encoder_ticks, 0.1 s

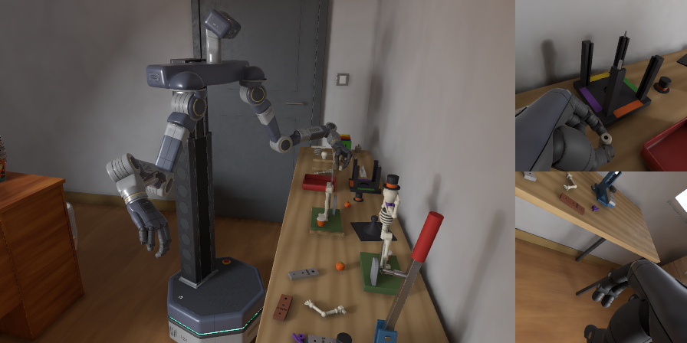R joints 89 38 -26 81 46 -85 -52, 336 -624 116, 5 -12 -99, 99 -9 6, 30, tips 15 24 124, 24 69 125, 6 70 125, -10 40 66, -22 39 60. L joints 58 35 3 58 53 -96 -33, 445 464 61, 9 -69 -72, -99 -13 0, 3, tips 15 -35 124, 15 -62 125, 7 -45 63, -10 -43 56, -22 -42 51. Torso joints 600. Base. Camera 1013 -1157 648, -52 78 -35, 83 55 1
3063,2477,1748,2974,2574,1078,1458,30,15,24,124,24,69,125,6,70,125,-10,40,66,-22,39,60,2705,2448,2084,2710,2654,950,1675,3,15,-35,124,15,-62,125,7,-45,63,-10,-43,56,-22,-42,51,600,0,0,2048

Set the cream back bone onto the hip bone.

3063,2477,1748,2974,2574,1078,1458,30,15,24,124,24,69,125,6,70,125,-10,40,65,-21,39,59,2665,2376,2087,2871,2665,925,1769,0,15,-43,122,16,-54,123,7,-45,63,-11,-44,55,-22,-42,51,600,0,0,2048
